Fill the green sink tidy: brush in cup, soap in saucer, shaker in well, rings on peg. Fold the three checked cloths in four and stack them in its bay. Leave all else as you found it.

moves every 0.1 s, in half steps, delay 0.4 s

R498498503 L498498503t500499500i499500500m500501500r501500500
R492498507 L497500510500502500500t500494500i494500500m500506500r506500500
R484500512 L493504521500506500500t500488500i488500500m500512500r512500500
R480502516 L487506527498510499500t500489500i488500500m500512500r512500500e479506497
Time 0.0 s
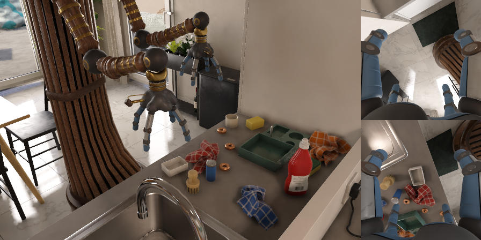C528 R481650499500600500540500592195t500390679i609500679m500609679r391500679e409603572 L527646635500600500460500408195t500610679i610500679m500390679r390500679e446610692

R477504517 L486506529498510499500t500491500i489500500m500511500r511500500e468506487
R476504514 L484508528500510500500t500494500i489500500m500511500r511500500e475504491
R471504518 L484510537502512501500t500495500i489500500m500511500r511500500e477506503
R459510528 L480514553502518501500t500495500i489500500m500511500r511500500e472510521
R449512533 L475518566500524500500t500493500i489500500m500511500r511500500
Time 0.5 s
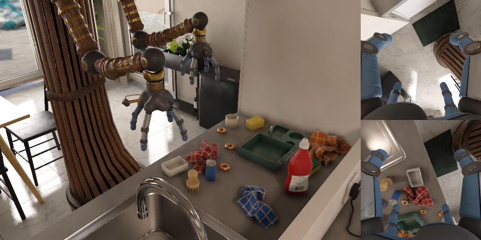C528 R478651501500600500540500592195t500390679i609500679m500609679r391500679e407604573 L525647639500600499455499411175t500597679i597500679m500403679r403500679e443611693

R443512537 L472518571500524500500t500492500i489500500m500511500r511500500
R443512537 L469518572500524500500t500491500i488500500m500512500r512500500
R444512535 L471518569500524500500t500491500i488500500m500512500r512500500
R446514534 L472518567502524501500t500491500i488500500m500512500r512500500
R446514534 L472520567502526501500t500491500i488500500m500512500r512500500
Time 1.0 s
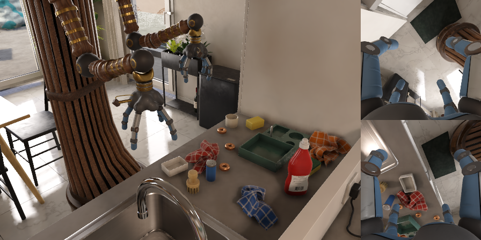C528 R467654507500600500540500592195t500390679i609500679m500609679r391500679e398609580 L520651652500600500440500420149t500588679i581500679m500420679r420500679e434614698

R445514533 L471520569500526500500t500491500i488500500m500512500r512500500
R444512535 L471518569500524500500t500490500i495500500m500505500r505500500
R444512535 L471518569500524500500t500488500i495500500m500505500r505500500
R444514535 L471518569500524500500t500488500
R446514536 L471520569500524500500t500498499i494500499m500506499r506500499
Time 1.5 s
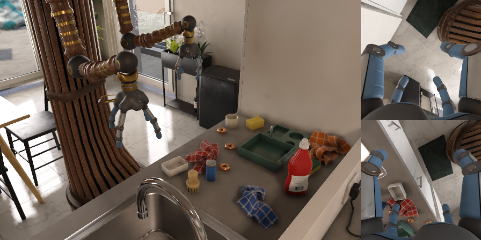C528 R452658517500600500540500592195t500390679i609500679m500609679r391500679e384615590 L512656671500600500422500437117t500573679i563500679m500437679r437500679e423617712

R446512534 L471520569502524501500t500490497i482500495m500518495r518500495
R456510526 L477514554502520501500t500499500i499500500m500501500r501500500
R477506512 L488506525t500490499i492500498m500508498r508500498
Lt500501501i509500502m500491502r491500502
hold
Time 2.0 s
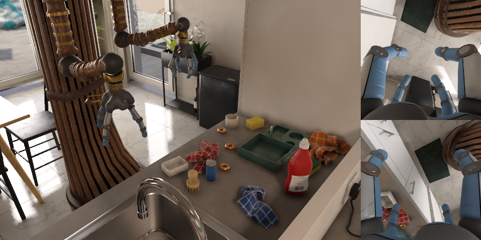C528 R437662527500600500540500592195t500390679i609500679m500609679r391500679e370617600 L504662690500600500410500457095t500560679i554500679m500446679r446500679e411617726

Lt500503501
B503499499
B511497494
B523493486
B533489480
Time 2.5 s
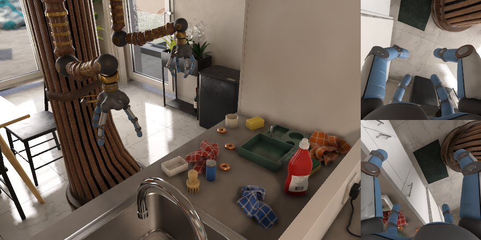C528 R433663529500600500540500592195t500390679i609500679m500609679r391500679e365618604 L502663695500600500407500463089t500555678i554500678m500446678r446500678e407617730

B540487478
B541487477
B537489479
B528492484
B515495490
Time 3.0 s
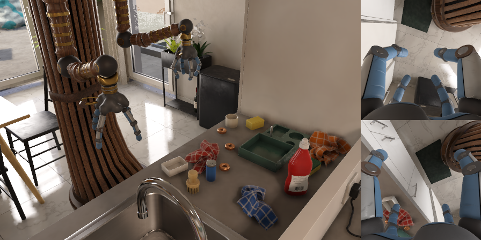C528 R435663517500600500545500589195t500390679i609500679m500609679r391500679e373618595 L514663679500600500405500468091t500556679i555500678m500445678r445500679e421617718

hold
B500500500
B501500500
L505502498 B502500498
B504499498
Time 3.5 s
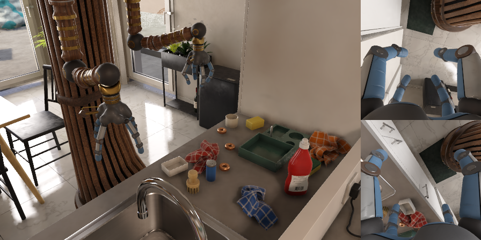C528 R438664503500600501549500587195t500390679i609500679m500609679r391500679e378618587 L525663661500600501404500473091t500556679i555500678m500445678r445500679e433617707

B505498498
B506498497
B506499497
R493496505 B506498497
B506498496
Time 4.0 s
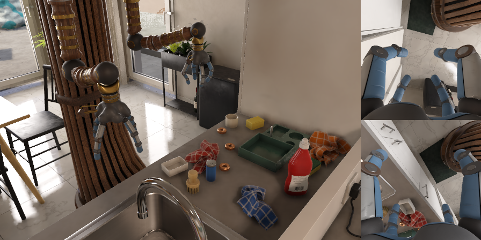C528 R438663503500600500550500587195t500390679i609500679m500609679r391500679e379618586 L525663661500600500404500474091t500556679i555500678m500445678r445500679e434617706

B507498495
B508498495
B509497495
B510497495
B510497495
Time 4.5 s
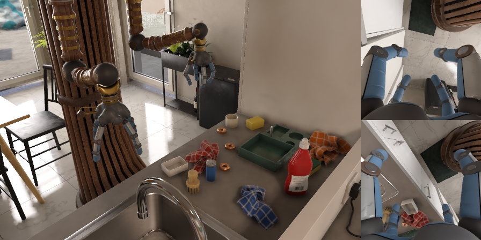C528 R438663500500600500551500586195t500390679i609500679m500609679r391500679e381618583 L528663656500600500403500475091t500556679i555500678m500445678r445500679e438617702

B510497494
B510497494
B510497494
B510497494
B510497494
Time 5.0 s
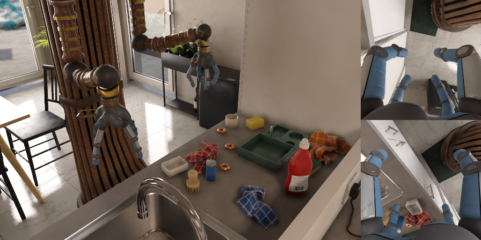C528 R439663495500600500553500585195t500390679i609500679m500609679r391500679e383618580 L531663649500600500403500477091t500556679i555500678m500445678r445500679e442617698

B510497495
B509497495
B509497494
B509498494
B509498495
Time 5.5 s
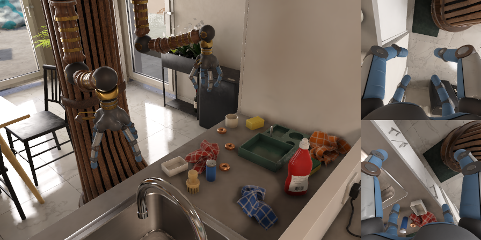C528 R439663490500600500555500584195t500390679i609500679m500609679r391500679e385618576 L535663642500600500402500479091t500556679i555500678m500445678r445500679e447617693

B508497496
B508497496
B507498496
B506499496
B506498497
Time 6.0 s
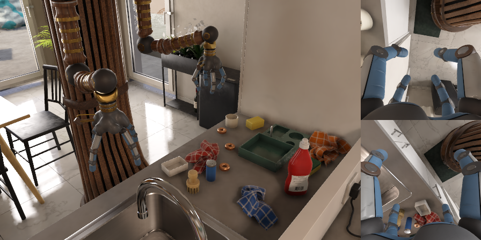C528 R439663485500600500556500583195t500390679i609500679m500609679r391500679e387618572 L539663635500600500402500481091t500556679i555500678m500445678r445500679e451617688

B505498497
B504499497
B503500498
B502499499
B502499499
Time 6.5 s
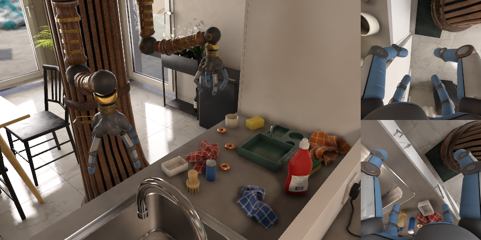C528 R439663481500600500558500582195t500390679i609500679m500609679r391500679e389618569 L541663630500600500401500483091t500556679i555500678m500445678r445500679e455617683

hold
hold
hold
hold
hold
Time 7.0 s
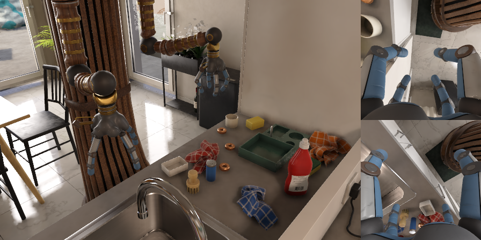C528 R439663480500600500558500581195t500390679i609500679m500609679r391500679e390618568 L542663628500600500401500483091t500556679i555500678m500445678r445500679e456617682

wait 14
B500500499
B500500496
B500500491
B500500490
B500500493
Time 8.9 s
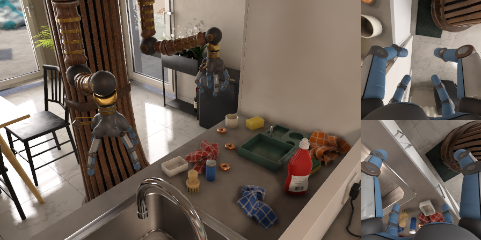C528 R439663480500600500558500581195t500390679i609500679m500609679r391500679e389618568 L542663628500600500401500483091t500556679i555500678m500445678r445500679e456617682

hold
hold
hold
hold
hold
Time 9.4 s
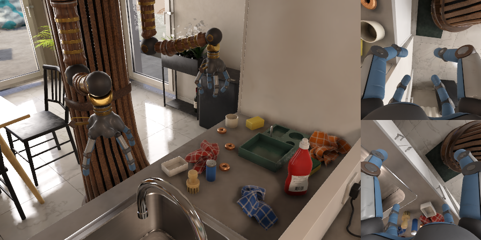C528 R435663479500600500560500580195t500390679i609500679m500609679r391500679e388618569 L542663625500600500401500486091t500556679i555500678m500445678r445500679e457617681

hold
hold
hold
hold
hold
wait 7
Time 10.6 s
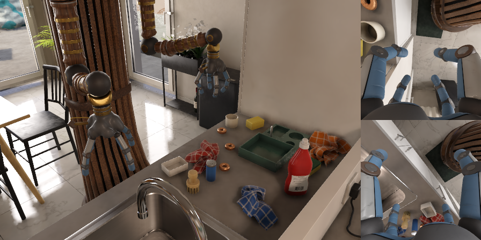C528 R435663479500600500560500580195t500390679i609500679m500609679r391500679e388618568 L542663625500600500401500486091t500556679i555500678m500445678r445500679e458617681

hold
L520504465500502500500t500498500i499500500m500501500r501500500
L541510427500506500500t500496499i495500499m500505499r505500499
L547510412500508500500t500499500i499500500m500501500r501500500
L544510412500506500500t500496499i494500499m500506499r506500499
L543508414498506499500t500501501i501500501m500499501r499500501
L544508417499506497500
L546508418499506497500
L543508423498506499500
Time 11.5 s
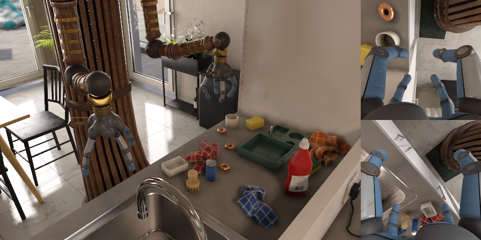C528 R436663479500600500560500580195t500390679i609500679m500609679r391500679e388618568 L550665609499600500400499490086t500553678i553500678m500447678r447500678e465618668

L527504456498504499500
L509500489
hold
hold
hold
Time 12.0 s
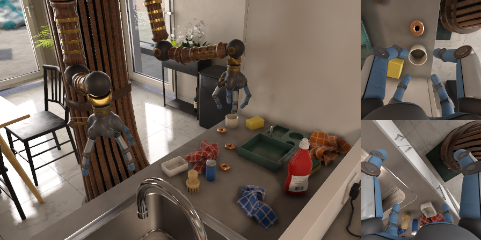C528 R435663479500600500560500580195t500390679i609500679m500609679r391500679e388618569 L562668586499600501400499496087t500554679i553500679m500447679r447500679e478614646

hold
L500500504
hold
hold
L498500503
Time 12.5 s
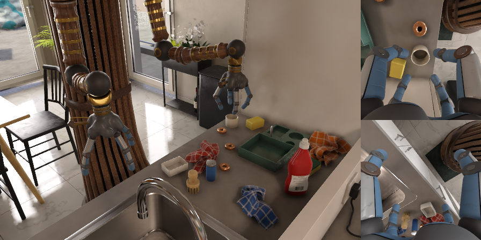C528 R435663479500600500560500580195t500390679i609500679m500609679r391500679e388618569 L563668586500600500400500496087t500554679i553500679m500447679r447500679e479614645

hold
L499502502501500498500t500498500i499500500m500501500r501500500
L497514501510500490500t500495499i494500499m500506499r506500499
L496528500519500483500t500499500i499500500m500501500r501500500
L497532498522500478500
L495532497522500478500t500501500
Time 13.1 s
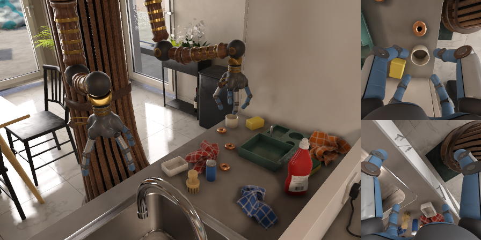C528 R435663479500600500560500580195t500390679i609500679m500609679r391500679e388618569 L563668586500600500400500496087t500554679i553500679m500447679r447500679e479614646

L497534501512500486500i501500500m500499500r499500500
L499536502
L501536503
L501534503
L498520503500500500500
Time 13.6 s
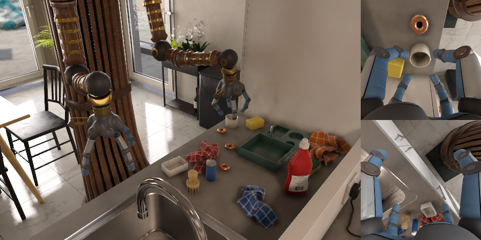C528 R435663479500600500560500580195t500390679i609500679m500609679r391500679e388618569 L562676586516597517401516497084t500552679i552500679m500448679r448500679e476615646

hold
L499500502
hold
Lt500497500i497500500m500503500r503500500
Lt500495500i495500500m500505500r505500500
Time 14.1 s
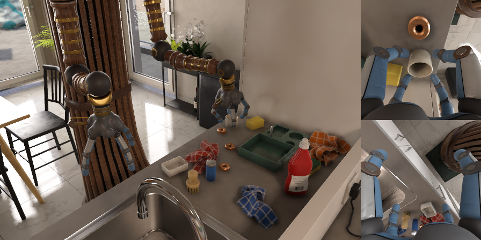C528 R435663479500600500560500580195t500390679i609500679m500609679r391500679e388618569 L562684586516597518402517497084t500552679i552500679m500448679r448500679e476615646

Lt500495500
Lt500495500i495500500m500505500r505500500
Lt500495500i495500500m500505500r505500500
Lt500495500i495500500m500505500r505500500
Lt500495500i495500500m500505500r505500500
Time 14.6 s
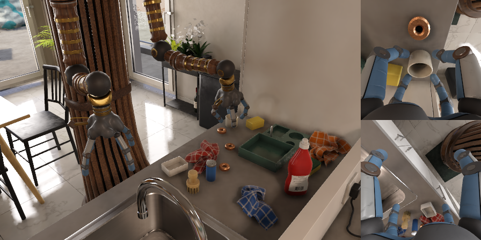C528 R435663479500600500560500580195t500390679i609500679m500609679r391500679e388618569 L562684586516597518402517497077t500548679i549500679m500451679r451500679e476615646

Lt500495500i495500500m500505500r505500500
Lt500495500i495500500m500505500r505500500
Lt500495500i495500500m500505500r505500500
Lt500501500i501500500m500500499r505500500
Lt500498499i498500499m500503499r501500499
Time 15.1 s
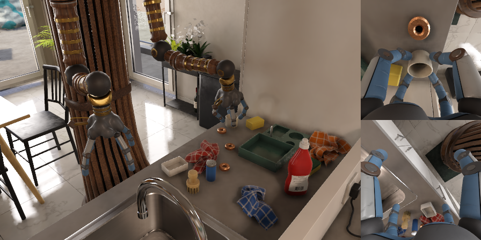C528 R435663479500600500560500580195t500390679i609500679m500609679r391500679e388618569 L562684586516597518402517497062t500540679i542500679m500458679r458500679e476615646

Lt500494498i491500497m500509497r507500497
Lt500488496i483500494m500516494r513500494
Lt500487494i480500492m500519492r517500492
Lr517500493
Lt500488495m501518493
hold
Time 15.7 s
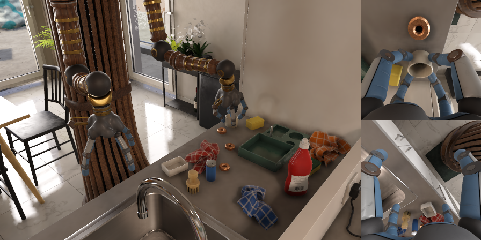C528 R435663479500600500560500580195t500390679i609500679m500609679r391500679e388618569 L562684586516597518402517497057t500537679i539500679m500461679r463500678e476615646

hold
hold
hold
L499496502
hold
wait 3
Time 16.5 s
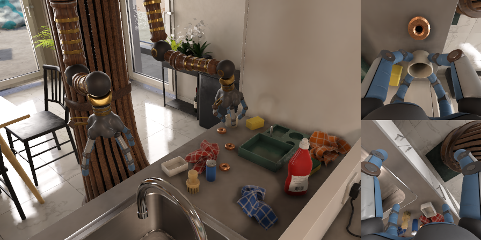C528 R435663479500600500560500580195t500390679i609500679m500609679r391500679e388618569 L562684586516597518402517497055t500536678i539500679m500462678r464500678e476615646

hold
hold
Re494500494
hold
hold
Re494500494
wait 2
Re494500494
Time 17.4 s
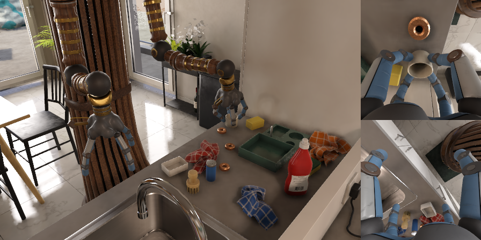C528 R435663479500600500560500580195t500390679i609500679m500609679r391500679e387618568 L562684586516597518402517497055t500536678i539500679m500462678r464500678e476615646

hold
hold
Re492498493
hold
Re490500492 Lr515500494
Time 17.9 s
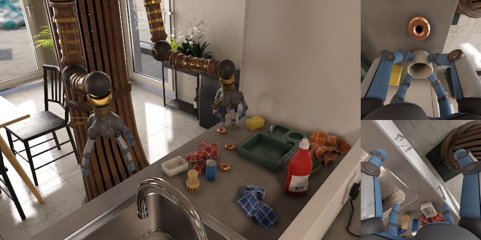C528 R435663479500600500560500580195t500390679i609500679m500609679r391500679e385618567 L562684586516597518402517497055t500536678i539500679m500462678r464500678e476615646

hold
Re494500494
hold
Re492498493
hold
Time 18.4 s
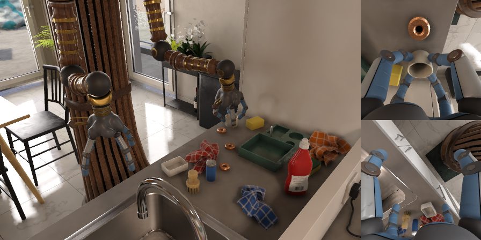C528 R435663479500600500560500580195t500390679i609500679m500609679r391500679e383617566 L562684586516597518402517497055t500536678i539500679m500462678r464500678e476615646

Re490500490
hold
Re487498490
Re484496488
Re484498487
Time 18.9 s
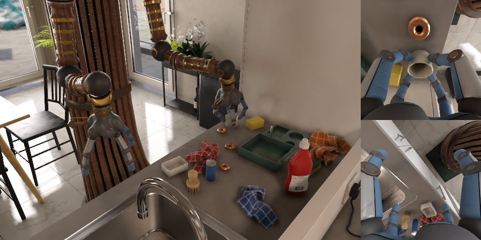C528 R435663479500600500560500580195t500390679i609500679m500609679r391500679e380617564 L562684586516597518402517497055t500536678i539500679m500462678r464500678e476615646

Re484498487
Re483496486
Re481496485
Re479496484
Re477494480
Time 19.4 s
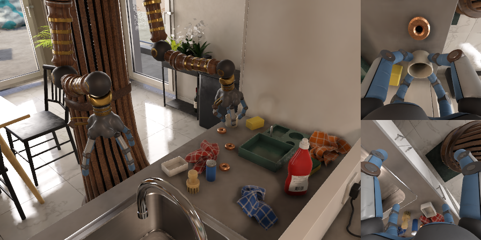C528 R435663479500600500560500580195t500390679i609500679m500609679r391500679e376617561 L562684586516597518402517497055t500536678i539500679m500462678r464500678e476615646

Re475492479
Re472492475
Re471490474
Re470488472
Re468486471
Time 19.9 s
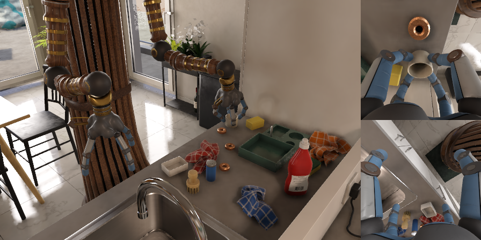C528 R435663479500600500560500580195t500390679i609500679m500609679r391500679e370615557 L562684586516597518402517497055t500536678i539500679m500462678r464500678e476615646

Re467486468
Re468484466
Re468482466
Re469480465
Re469478462
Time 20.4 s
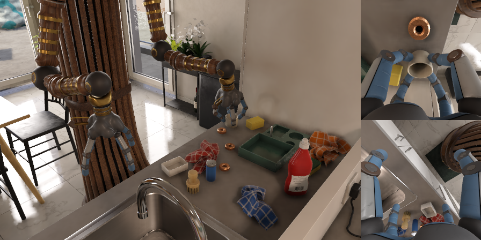C528 R435663479499600500560500580195t500390679i609500679m500609679r391500679e361612549 L562684586516597518402517497055t500536678i539500679m500462678r464500678e476615646

R494500506t500504500i496500500m500496500r504500500e465476464 L501494503
R481504514t500509500i491500500m500491500r509500500e455476477 L501482503
R468506524t500511500i489500500m500489500r511500500e454482500 L498470503
R462506527t500510500i489500500m500489500r511500500 L498464503t500487495i480500492m501517494r514501495
R462506527t500507500i489500500m500489500r511500500 L507464499
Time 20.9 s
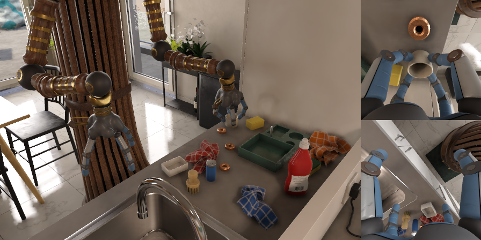C528 R435663479499600500560500580195t500391679i609500679m500609679r391500679e349605537 L562684586516597518402517497055t500536678i539500679m500462678r464500678e476615646

R463508525t500505500i489500500m500489500r511500500 L531466485
R464510523t500505500i489500500m500489500r511500500 L551466474
R465510522t500506500i489500500m500489500r511500500 L557466468
R465508522t500508500i489500500m500489500r511500500 L557466468
R461508524t500508500i489500500m500489500r511500500 L558464470
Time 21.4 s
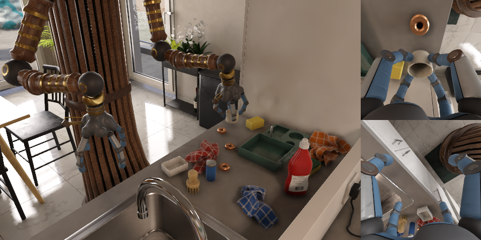C528 R426665485500600500560500580167t500405679i592500679m500592679r408500679e337601541 L564676585517597517402517497055t500536679i538500679m500461678r463500678e478614643

R462508527t500509500i489500500m500489500r511500500 L560468470
R462506527t500509500i489500500m500489500r511500500 L571480464e551458437
R466506524t500509500i488500500m500488500r512500500 L583492457
R464510523t500509500i488500500m500488500r512500500 L586498452
R464510523t500509500i488500500m500488500r512500500 L585498454
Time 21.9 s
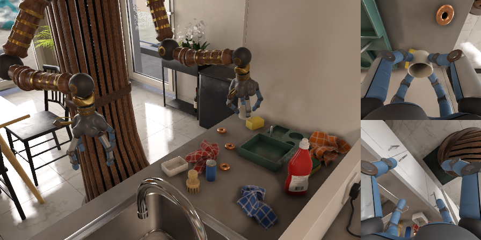C528 R416669491500600500560500580140t500416679i576500679m500576679r424500679e326596547 L580667575516597518401517497055t500536679i538500679m500461679r463500678e490606628

R464506523t500511500i488500500m500488500r512500500 L581496458
R467506523t500512500i487500500m500487500r513500500 L572496462
R466508524t500512500i488500500m500488500r512500500e482492531 L544496479
R467508523t500513500i494500500m500494500r506500500e485494535
R477504517t500513500i496500500m500496500r504500500e491496520 L498498503
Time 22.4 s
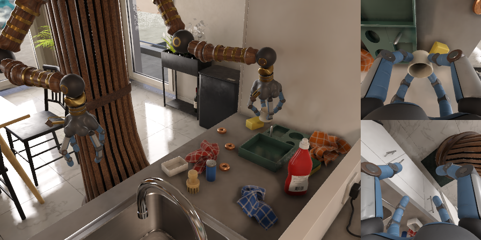C528 R406671497500600500560500580108t500431679i558500679m500558679r442500679e317590553 L603666563515597519401516497055t500536679i538500679m500461679r463500678e511588610

Rt500503499i494500499m500494499r506500499
Rt500510496i483500494m500483494r517500494
Rt500504500i500500499m500500499r500500499
Rt500508498i493500497m500493497r507500497
Rt500500502i509500503m500509503r491500503
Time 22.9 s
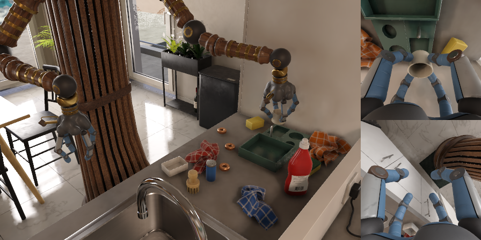C528 R399673502500600500560500580078t500449679i546500679m500546679r454500679e313588559 L611665559516597518401517497055t500536679i538500679m500461679r463500678e517583608

R499496506t500499501
R498496508
hold
R499498502
Lm502517494r515500495
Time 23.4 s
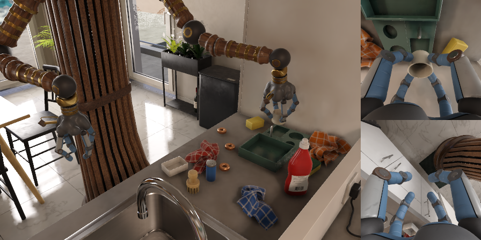C528 R399673501500600500560500580061t500457677i538500676m500538676r462500676e313588559 L611665558516597518402517497055t500536679i538500679m500461679r463500678e516583608

L498498503
hold
R500502504
R500506504e502508497 Le500504496
R499510502e502514497 L501496503
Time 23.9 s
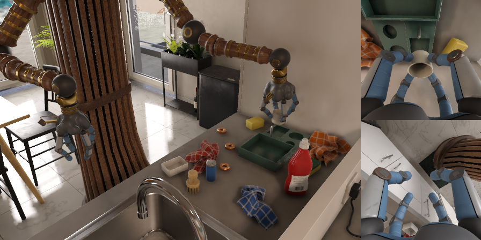C528 R399673502500600500560500580069t500455679i545500679m500545679r455500679e313588559 L611665558516597518402517497055t500536679i538500679m500461679r463500678e516583608

R499512502e502518497 Le499514497
R499516502e503520499 Le501518498
R500520504e503524499 Le499522497
R500524504e504528497 Le499524497
R499528502e502530497 Le499526497
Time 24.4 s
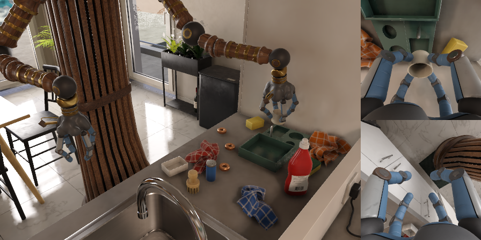C528 R399675502500600500560500580069t500455679i545500679m500545679r455500679e313589559 L611665558516597518402517497055t500536679i538500679m500461679r463500679e516585607

R499530502e502534497 Le500528496
R501532503e503536499 Le500530496
R501534503e503538499 Le501532494
R498536503e501540498 Le501532494
R498538503e501542498 Le503534495
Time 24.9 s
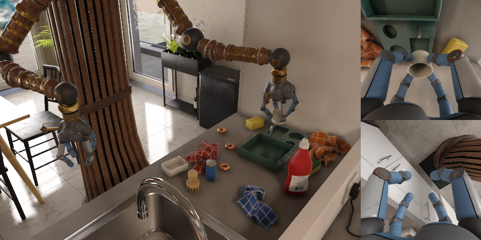C528 R399682502500600500560500580069t500455679i545500679m500545679r455500679e313598559 L611665558517597517402517497055t500536679i538500679m500461679r463500679e515594607

R501540503e504544497 Le504534493
R501542503e504544497 Le504532493
R499542502e504542497 Le504532493
R499542502e504542497 Le504532493
R501542503e503542499 L498498503e505530491
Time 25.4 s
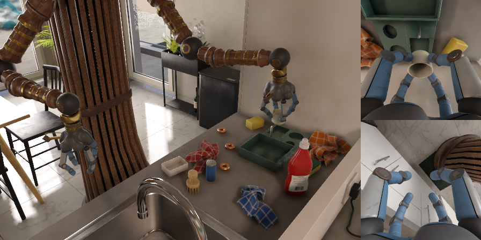C528 R399692502500600500560500580069t500455679i545500679m500545679r455500679e313606559 L611665558517597517402517497055t500536679i538500679m500461679r463500679e514602607

R500542504e503542499 Le505528491
R498542503e501542498 Le507528492
R499540502e502542497 Le507528492
R499538502e502542497 Le508528490
R499536502e501542498 Le508528490
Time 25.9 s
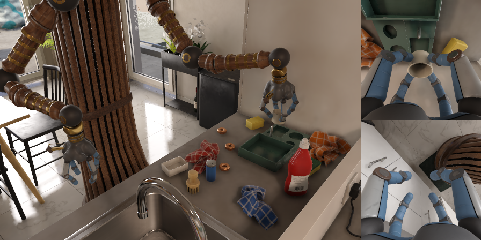C528 R399704502500600500560500580069t500455679i545500679m500545679r455500679e313618559 L611665558517597517402517497055t500536679i538500679m500461679r463500679e515612605

R499534502e501542498 Le508528490
R501532503e501542498 Le509528491
R501530503e501540498 Le509524491
R499526502e501532498 L501500503e507520492
R498524503e501526498 Le506514494
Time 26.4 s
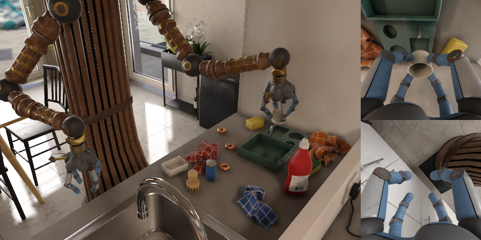C528 R399716502500600500560500580069t500455679i545500679m500545679r455500679e313629559 L611665558517597517402517497055t500536679i538500679m500461679r463500679e516622603

R500522504e503524499 Le506512494
R501518503e504520497 Le503510495
R501512503e504516497
R499508502e502512497
R499506502e501508498
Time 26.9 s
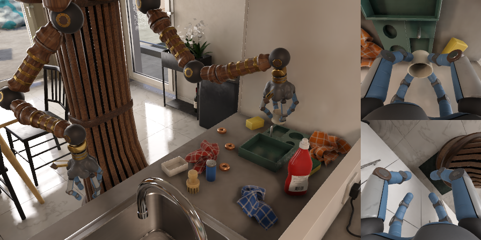C528 R399724502500600500560500580069t500455679i545500679m500545679r455500679e313639559 L611665558517597518402517497055t500536679i538500679m500461679r463500679e517629602

hold
hold
hold
L524508490
L548514476
